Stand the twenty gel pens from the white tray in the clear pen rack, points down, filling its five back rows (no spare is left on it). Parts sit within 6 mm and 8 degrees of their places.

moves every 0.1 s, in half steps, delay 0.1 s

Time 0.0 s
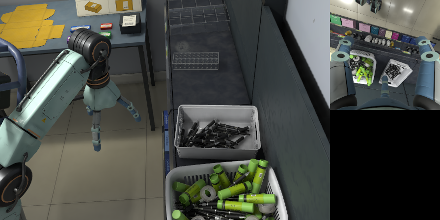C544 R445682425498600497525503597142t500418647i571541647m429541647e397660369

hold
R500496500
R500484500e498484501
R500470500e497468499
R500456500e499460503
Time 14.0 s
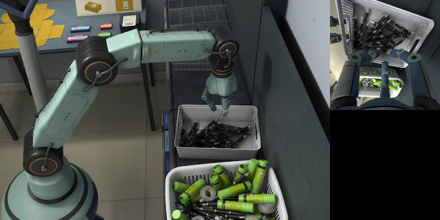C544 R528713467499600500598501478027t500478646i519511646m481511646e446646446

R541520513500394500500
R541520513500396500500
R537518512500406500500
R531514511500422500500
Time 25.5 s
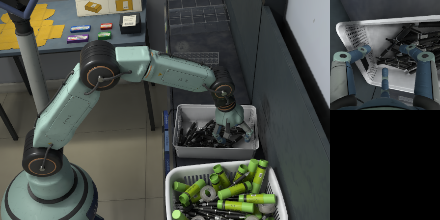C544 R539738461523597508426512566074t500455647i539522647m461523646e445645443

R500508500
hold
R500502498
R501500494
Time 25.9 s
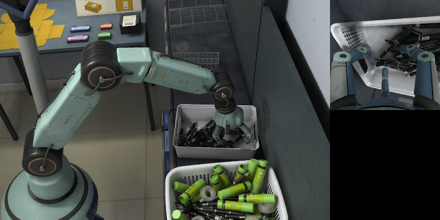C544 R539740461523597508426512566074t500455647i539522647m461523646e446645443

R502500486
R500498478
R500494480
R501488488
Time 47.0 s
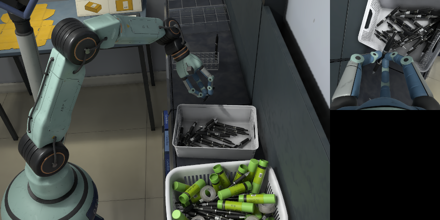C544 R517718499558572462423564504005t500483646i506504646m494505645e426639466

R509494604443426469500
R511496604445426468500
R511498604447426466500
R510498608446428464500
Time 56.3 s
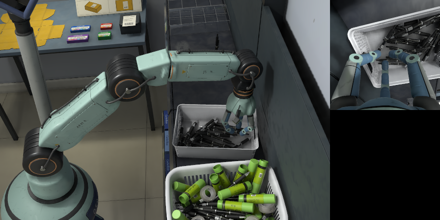C544 R539734459492599493432500574021t500481646i516510646m484510647e460661447

R495550493
R498534498498498500500
R498524500
R500514500500500500500
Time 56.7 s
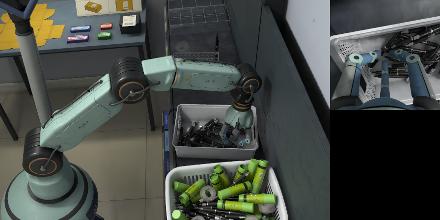C544 R538744458490599490430500572022t500481647i517510646m484510646e462663448

R500508500
hold
hold
hold
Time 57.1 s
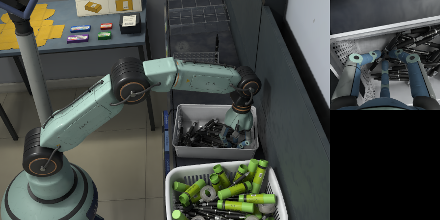C544 R538746458490599490430500572022t500481647i516509646m484510646e462663448

hold
R500504500t500505500i497498501m504498500
hold
R500506500t500505500i497498501m504498500
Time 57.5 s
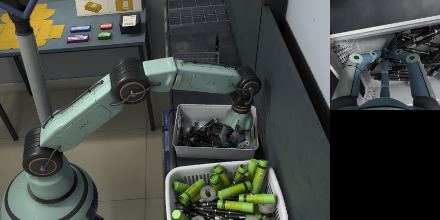C544 R538746458490599490430500572018t500483647i515509646m485509647e462663448

Rt500501500i496497500m504497500
R502506498m504497500
Ri496497501m504497500
Rt500500499i497497500m505497499
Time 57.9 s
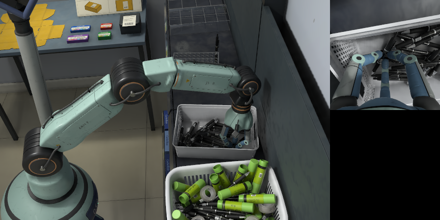C544 R538746458490599490430500572012t500484647i511507646m489507647e462663448

Ri497497500m505497499
Ri496497500m505497499
Rm504497500
Rt500501500i497497501m504497500
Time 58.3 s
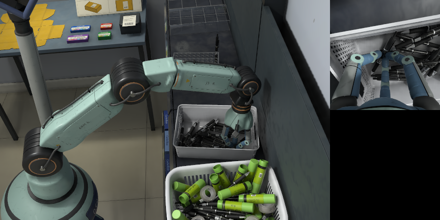C544 R538746458490599490430500572007t500482647i507505646m493505647e462663448

Rt500502499i499499499m502498499
Rt500506497i495497496m506496495
Rt500507497i494497495m507496495
R500498500t500507497i493496496
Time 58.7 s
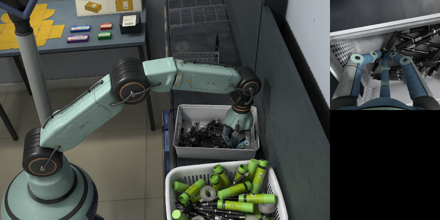C544 R538746458490599490430500572005t500483646i507504646m494504646e462663448

R500488500
R500464500504500496500
R500440500509500493500t500504499i494497497
R498420498511500489500t500501500i495499498m506498497
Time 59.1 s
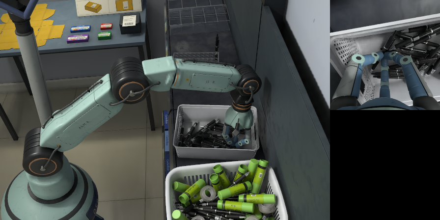C544 R538741458492599492430500572000t500488644i506501645m494502646e459660446

R498416498511500487500t500501500i494499497m507498497
R498430498509500489500t500501502i497501501m503500501
R498456500507500495500
R500480500t500502501
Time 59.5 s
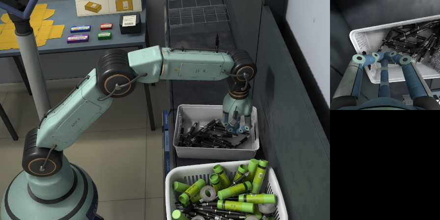C544 R538725458500600499430500572001t500488646i507502647m494502647e453652444

Rt500505500m503500499
R500502500500500500500t500505500i497499499
Rt500505500
R500500500t500502499i495498498m505498497
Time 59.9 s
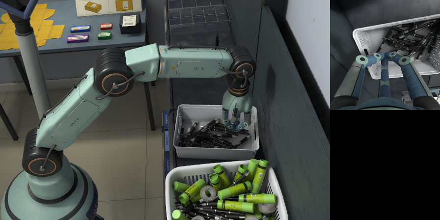C544 R538724458500600500430500572000t500491647i507503648m493504648e453652444

Rt500504498i492496496m508496496
hold
R503496506500496500500t500501498i497498497m503498497
R506490515500492500500t500493499i506504498m494503498
R510486519500490500500t500488500i512507499m488507499
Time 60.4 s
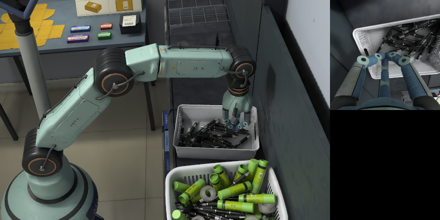C544 R538723459500600500429500570000t500491647i506503648m494503648e453653444

R510484521500488500500t500488500i512508499m488508499
R508484519500488500500m491506500
R506486517500490500500
R505492511
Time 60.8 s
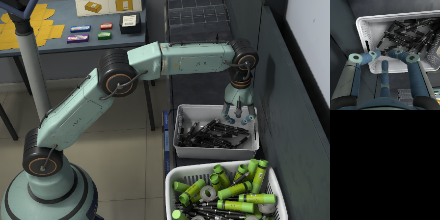C544 R540719463500600500423500564025t500479646i518510646m482510646e455655446

R502498504
hold
hold
R498512498498504502500t500503500i498498500m502499500
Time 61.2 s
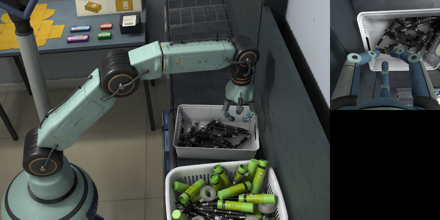C544 R541719464500600500422500563027t500478646i519511646m481511646e456655447

R497526494496508504500t500503499i497498499m503498499
R495546487493516507500t500502500i498499500m502499500
R492564481491522511500t500502499i498499499m503498499
R490574481489522511500t500499501i502501501m499500501
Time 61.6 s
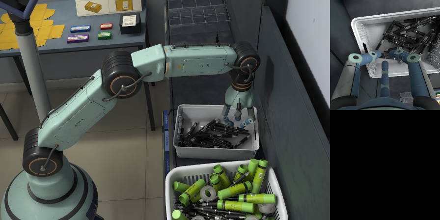C544 R539728461494600496430499571022t500481646i517510646m484510646e458658447

R492572485489520509500t500502499i497498499m503498499
R493564489493514505500t500505498i493496497m507496497
R497550494498506504500t500501500i499499500m502499500
R498534498498502502500t500503499i497498499m504498498
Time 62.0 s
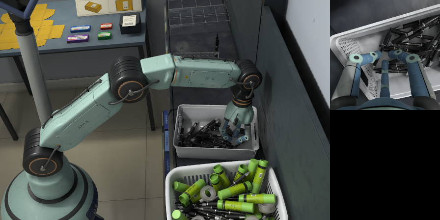C544 R538742458488599491438500578013t500484645i513507644m488507644e462663447

R500524500t500497502i504502502m495503502
R500514500i503502502
R500508500
Rt500497501m498501501
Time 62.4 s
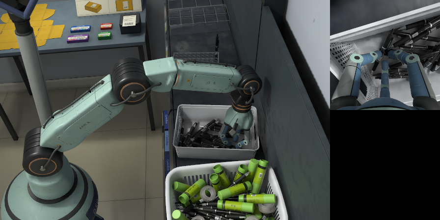C544 R538745458488599490438500578020t500482646i516509646m484509646e462664448

hold
Rt500499500
hold
Rt500505500i496498500m504498500
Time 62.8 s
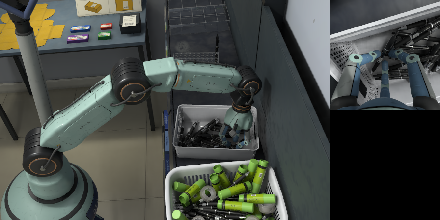C544 R538746458488599490438500578022t500480647i516509647m483510647e462664448

R500506500
R500512500t500505500i496497500m504498500
Rt500499500i496497500m504497500
Rt500499500i501500501m504497500
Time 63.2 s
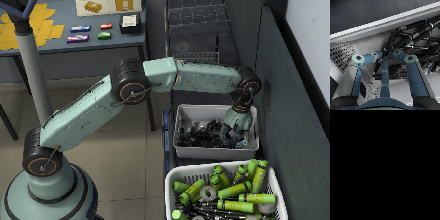C544 R537746459488599490438500578015t500483647i512507646m487508647e462664448

Rm505497500
Rm505497500
Rt500501499m505496499
Rm505496499
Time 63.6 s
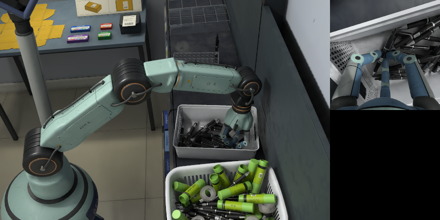C544 R538747459488599490438500578011t500481647i510506645m492506647e463664448

Rt500504498i500500501m503497498
Rt500508497i496498498m506495496
Rt500510496i493496496m508493494
hold
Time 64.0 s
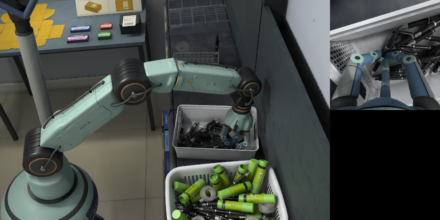C544 R538747458488599490438500578007t500483647i509506645m495506646e463664448

Rt500508497i495497498m506494496
Rt500506498i498498499m504495497
R500496500
R500484500502500498500t500507497i497498498
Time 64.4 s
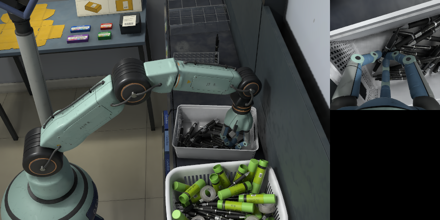C544 R538747458488599490438500578007t500483647i509505645m495506646e462664448

R500460500505500494500
R498436498507500493500
R498418498509500489500
R498412500510500487500
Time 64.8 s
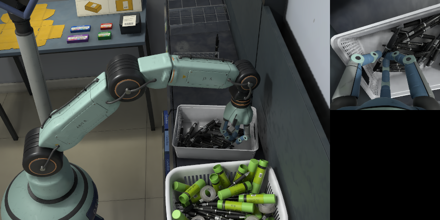C544 R538734458494600495438500578007t500483647i509506645m495506646e457657446

R498428500509500489500
R500456500507500493500
R502480500
R500494500
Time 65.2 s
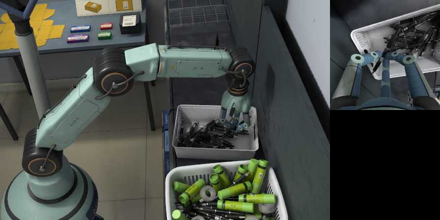C544 R538723459500600500438500578007t500483647i509506645m495506646e453652444

hold
hold
R499498512492494499500
R495496528482484496500
R490492551469472490500
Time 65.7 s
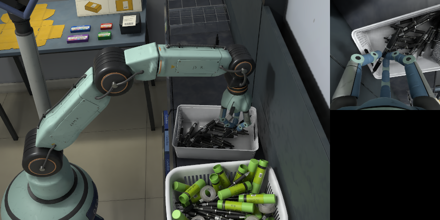C544 R537723460501600496435504576007t500483647i509506645m495506646e452651447

R488488571455460485500
R486484591446448480500
R485482601438442475500
R482482603437438473500i496497498m505493496
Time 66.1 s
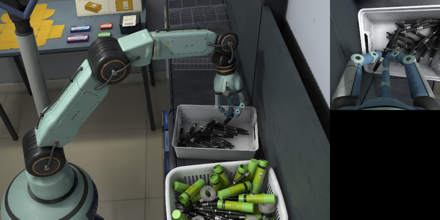C544 R535720475519592465418534545007t500483647i509506645m495506646e445650461

R482484605439436473500t500508496i495496497m506493495
R485486601441438471500t500509496m507493495
R485490601439436469500
R485492599441434469500
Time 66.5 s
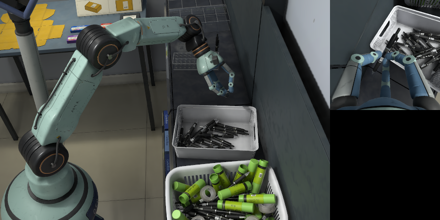C544 R533716497557562446421558483006t500483647i508505644m495506646e437650475

R485496599445434472500
R485498601447432470500
R485500601449432470500
R484504603451430470500
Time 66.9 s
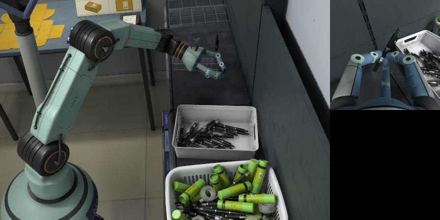C544 R531714519590526465457553427006t500483647i508505644m495506646e432651482

R484506607455430469500
R486510611457428469500
R486514611461428470500
R487518601469436472500
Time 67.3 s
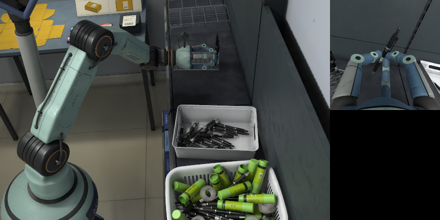C544 R528715545599500512512526404006t500483647i508505644m495506646e433654485

R486520587474444477500
R489514563480458482500
R496510536487472489500
R500504514495486493500i494497497m506492496
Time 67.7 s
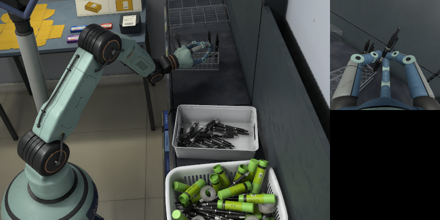C544 R524718563588491547548505412006t500483647i508505644m495506646e438659486

Rt500507497i496498497m504493496
Rt500506497i497499498m503494497
R502498498t500506498i498498499m504495497
hold
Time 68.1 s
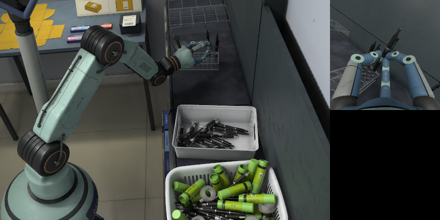C544 R524718564586490551551503414007t500483647i508506644m495506646e438659486

hold
R502498500
hold
R502500498
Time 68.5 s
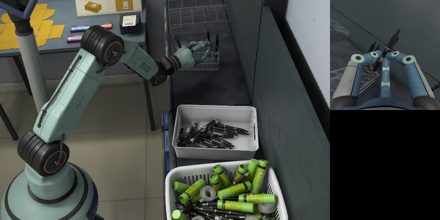C544 R525718564586490551551503414007t500483647i508506645m495506646e438659486

hold
hold
hold
R506502505
R513506510
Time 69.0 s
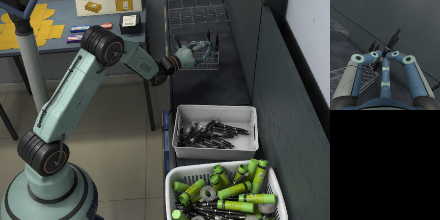C544 R525718564586490551551503414007t500483647i508506645m495506646e439659486

R523512515
R528516517
R525520515
R515524510
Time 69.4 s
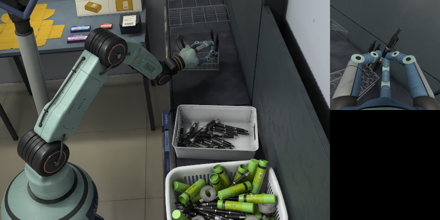C544 R530721567586490550551503414007t500483647i508506645m495506646e442664488

R508528505
R504528502
R504524500498500504500
R504520500495500506500
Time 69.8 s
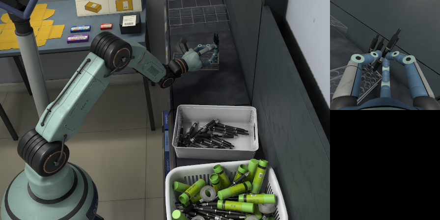C544 R532727568586490551551503414007t500483647i508506645m495506646e444668490

R502516502495500508500
R502516502495500508500
R502510502497500506500
R502508500
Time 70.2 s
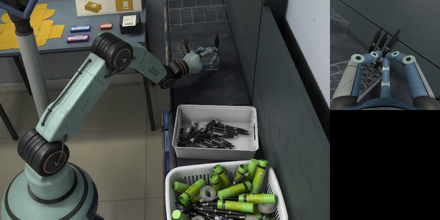C544 R532731568586496551551502414007t500483647i508506645m495506646e444668490

R500504500
R500502500
hold
hold
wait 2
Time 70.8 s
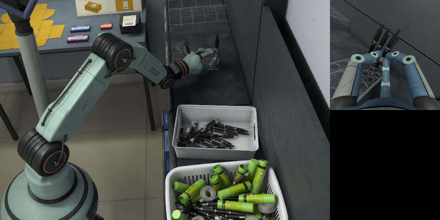C544 R532731569586497551551503414007t500483647i508506645m495506646e444669490

R498502500
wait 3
R500498500t500505497i499498499m503495497
R500496500t500502498i503501500m497499499
R500494500t500498499i508503501m490503500
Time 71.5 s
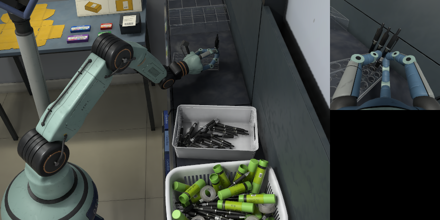C544 R532731568586497551551503414007t500483647i508506645m495506646e444669490

Rt500497500i509504502m488504501
R500496500t500497500i509504502m488504501
Rm491503501
R500498500i502501501m493502501
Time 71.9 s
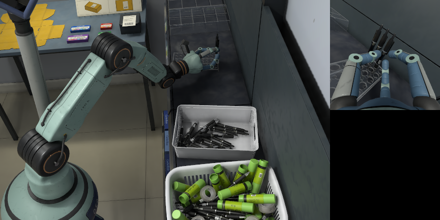C544 R532730568586497551551503414023t500480646i517510646m484510646e443668490

R500498502
R500498502
R500498500
R496498498
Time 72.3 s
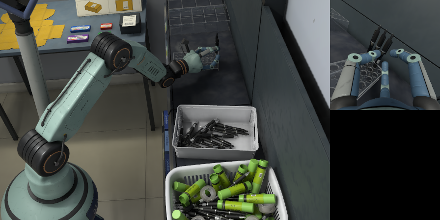C544 R532730569586497551551503414027t500479646i518511647m480511647e443668490

R493498493m499500500
R483496486500502500500m502499500
R474494477502506502500m503499500
R470490458505516507500
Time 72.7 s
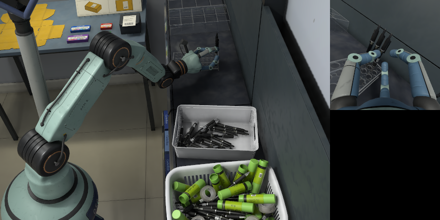C544 R529729566587497550550503413027t500479646i518511647m480511647e441665489

R473486439509526513500
R481482415512542519500
R487482398517556524500
R492484390521566527500
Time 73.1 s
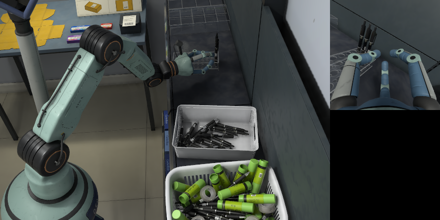C544 R524726550596504528527515405025t500479646i518511647m482510647e434655486

R496486389525570529500
R498488389531572532500
R498488393535570532500
R498488395539570532500
